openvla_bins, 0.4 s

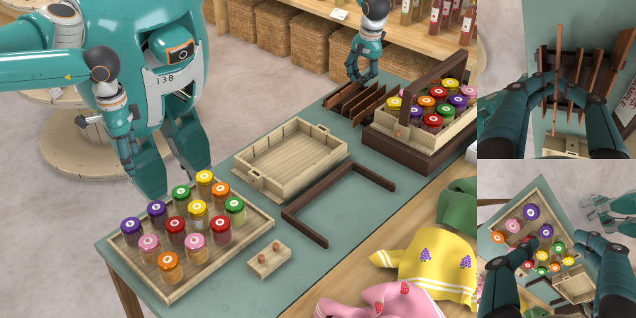R -236 0 1134, 9 75 65, -20 -63 75, 54, tips 0 -36 145, 12 35 146, -12 35 146. L 354 -237 1534, -2 69 73, 70 54 -48, 0, tips 0 9 145, 12 -8 146, -12 -8 146. Base. Camera 1711, -8 -76 -65

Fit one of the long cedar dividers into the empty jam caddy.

128 128 128 128 128 128 110 128 128 128 128 128 128 128 128 128 99 137 80 128 129 129 0 128 119 121 128 135 124 128 135 123 128 128 128
